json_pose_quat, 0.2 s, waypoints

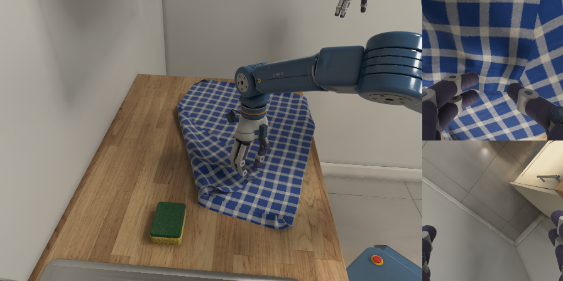R 694 -256 227, -2 7 -100, 5 100 7, 126, tips 0 -75 146, 12 74 147, -12 74 147. L 455 500 34, -11 5 -99, 0 -100 -5, 32, tips 0 25 145, 12 -24 147, -12 -24 147. Camera -14 1048 646, 60 -53 -60, -65 -76 2
{"right": {"position": [0.694, -0.256, 0.227], "rotation": [0.012, -0.022, -0.999, -0.036], "gripper": 0.126, "thumb": [0.000, -0.075, 0.146], "index": [0.012, 0.074, 0.147], "middle": [-0.012, 0.074, 0.147]}, "left": {"position": [0.455, 0.500, 0.034], "rotation": [0.027, -0.998, 0.001, 0.054], "gripper": 0.032, "thumb": [0.000, 0.025, 0.145], "index": [0.012, -0.024, 0.147], "middle": [-0.012, -0.024, 0.147]}}

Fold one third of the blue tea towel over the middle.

{"right": {"position": [0.694, -0.256, 0.228], "rotation": [0.014, -0.023, -0.999, -0.032]}, "left": {"position": [0.455, 0.502, 0.029], "rotation": [0.025, -0.997, -0.054, 0.054], "thumb": [0.000, 0.026, 0.145]}}
